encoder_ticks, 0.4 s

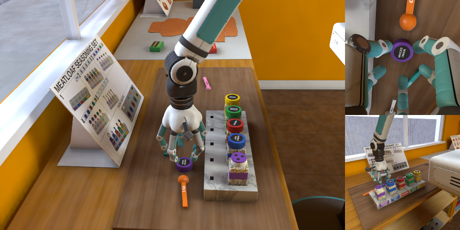R joints -18 52 94 0 35 59, 600 175 70, 0 0 -100, 75 -67 0, 58, tips 0 -39 146, 36 -10 147, 23 29 147, -20 29 147, -37 -11 147. Torso joints 756. Base. Camera 539 928 660, 10 -84 -53, -100 -9 -4
1845,2634,3112,2051,2441,2724,58,0,-39,146,36,-10,147,23,29,147,-20,29,147,-37,-11,147,756,0,0,2048

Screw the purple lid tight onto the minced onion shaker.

1846,2639,3108,2052,2443,2206,59,0,-38,147,35,-11,147,22,30,147,-21,30,147,-37,-11,147,756,0,0,2048
